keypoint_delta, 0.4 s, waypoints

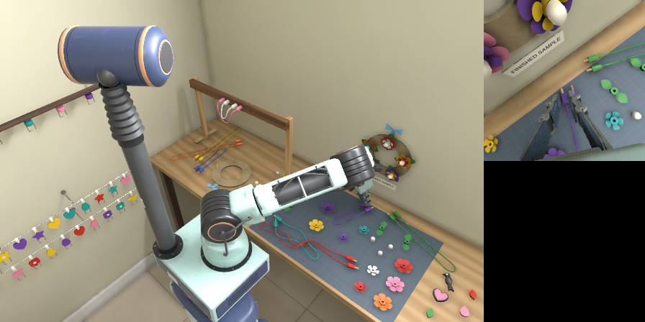R 420 1071 985, 35 93 16, 41 1 -91, 21. Base. Camera 1123, -5 65 76, 100 7 0

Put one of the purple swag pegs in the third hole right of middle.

R492520502499500501500500501 B500500500
